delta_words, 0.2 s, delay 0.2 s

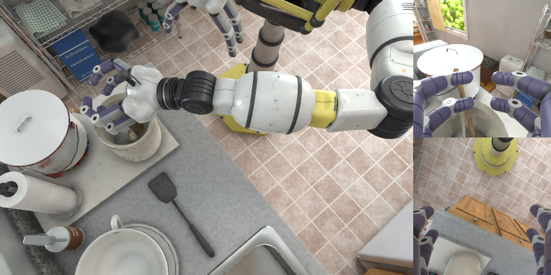R -13 771 628, 0 100 0, 92 0 -40, 202, tips 29 -117 235, 29 116 235, -29 116 235, -29 -116 235. L -332 743 381, -93 34 15, 15 -1 99, 34, tips 29 30 210, 29 -30 211, -29 -29 211, -29 30 211. Camera 999, 0 95 32, 100 0 0

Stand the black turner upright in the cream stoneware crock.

L right 46 up 19 near 11 tipaway 3 ccw 5 tipright 2 close 1t500500500i500500500m500500500r500500500
